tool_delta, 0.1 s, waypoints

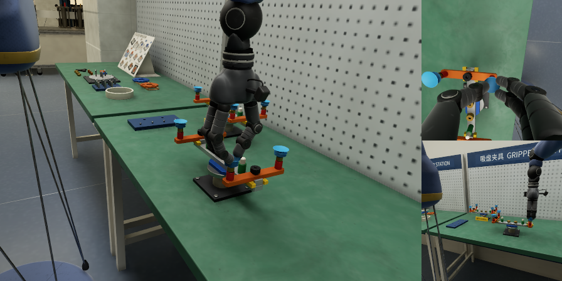R 64 270 610, 3 100 1, -86 3 -50, 11, tips 0 -16 176, 15 18 178, -15 18 178. Base. Camera 446, 2 38 92, 100 -6 0

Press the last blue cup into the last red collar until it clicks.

R500503513499500500489t500508498i500495499m500495499 B500500500
